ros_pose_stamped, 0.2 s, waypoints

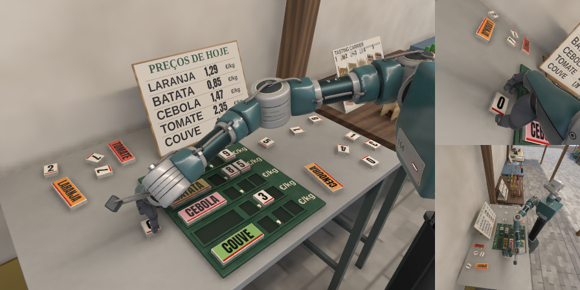R 665 59 922, 1 0 -100, 59 -81 0, 54, tips 15 12 125, 24 81 125, 7 81 125, -10 40 66, -21 39 60. Base. Camera 450 584 1536, 8 -81 -58, -99 -12 3
pose: {position: {x: 0.6649, y: 0.0589, z: 0.9216}, orientation: {x: 0.951, y: 0.308, z: 0.004, w: 0.001}}
gripper: {position: 0.0537}
thumb: {thumb_x: 0.0154, thumb_y: 0.0125, thumb_z: 0.1247}
index: {index_x: 0.0242, index_y: 0.0810, index_z: 0.1254}
middle: {middle_x: 0.0066, middle_y: 0.0813, middle_z: 0.1253}
ring: {ring_x: -0.0097, ring_y: 0.0403, ring_z: 0.0659}
little: {little_x: -0.0210, little_y: 0.0388, little_z: 0.0598}
base: {forward: 0.0000, left: 0.0000, turn_left: 0.000}

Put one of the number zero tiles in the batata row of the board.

pose: {position: {x: 0.6646, y: 0.0588, z: 0.9201}, orientation: {x: 0.951, y: 0.308, z: 0.005, w: 0.001}}
gripper: {position: 0.0538}
thumb: {thumb_x: 0.0154, thumb_y: 0.0124, thumb_z: 0.1247}
index: {index_x: 0.0241, index_y: 0.0804, index_z: 0.1254}
middle: {middle_x: 0.0066, middle_y: 0.0814, middle_z: 0.1253}
ring: {ring_x: -0.0097, ring_y: 0.0403, ring_z: 0.0655}
little: {little_x: -0.0212, little_y: 0.0392, little_z: 0.0594}
base: {forward: 0.0001, left: 0.0000, turn_left: 0.000}
